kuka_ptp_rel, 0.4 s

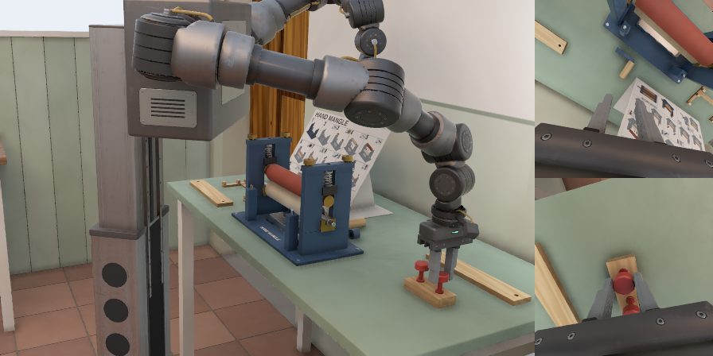R joints 82 -6 -125 48 -58 16 24, 607 -66 62, 0 0 -100, -79 -61 0, 31. L joints 129 47 -129 129 -67 14 -135, 417 332 318, 0 0 -100, -86 51 0, 36. Torso joints 839. Base. Camera 436 -1249 582, -17 95 -27, 98 18 3

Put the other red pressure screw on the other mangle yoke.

R: PTP_REL {A1 7.11, A2 6.04, A3 5.42, A4 14.27, A5 -4.57, A6 -3.39, A7 3.89}
R: GRIP(18.4)
L: PTP_REL {A1 -4.75, A2 -8.89, A3 4.67, A4 -3.68, A5 2.00, A6 0.42, A7 30.35}
L: GRIP(45.6)
